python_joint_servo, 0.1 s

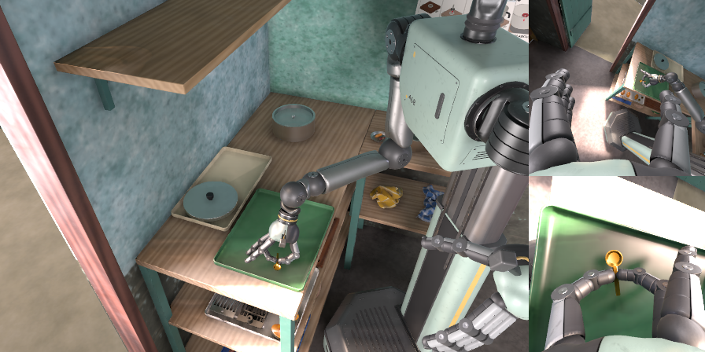R joints -5 -8 -10 93 -18 -69 39, 486 -19 23, 29 30 -91, 94 -26 21, 1, tips 0 -12 129, 23 91 139, 0 7 130, -23 91 139. L joints 95 132 -65 133 -61 37 -168, 332 449 525, 66 -40 -64, -30 -92 27, 126, tips 0 76 145, 23 -74 147, 0 -74 147, -23 -74 147. Torso joints 912. Base. Camera 609 730 1026, -10 -75 -65, -99 16 -4
right.servo_j([-0.081, -0.143, -0.180, 1.622, -0.313, -1.207, 0.688])
right.gripper.move(0.001)
right.move_thumb(0.000, -0.012, 0.129)
right.move_index(0.023, 0.091, 0.139)
right.move_middle(0.000, 0.007, 0.130)
right.move_ring(-0.023, 0.091, 0.139)
left.servo_j([1.651, 2.305, -1.137, 2.327, -1.059, 0.640, -2.939])
left.gripper.move(0.126)
left.move_thumb(0.000, 0.076, 0.145)
left.move_index(0.023, -0.074, 0.147)
left.move_middle(0.000, -0.074, 0.147)
left.move_ring(-0.023, -0.074, 0.147)
torso.move(0.912)
base.move(0.000, 0.000, 0.000)

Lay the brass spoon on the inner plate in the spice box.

right.servo_j([-0.082, -0.146, -0.178, 1.634, -0.315, -1.219, 0.689])
right.gripper.move(0.000)
right.move_thumb(0.000, -0.010, 0.128)
right.move_index(0.023, 0.094, 0.137)
right.move_middle(0.000, 0.003, 0.128)
right.move_ring(-0.023, 0.089, 0.140)
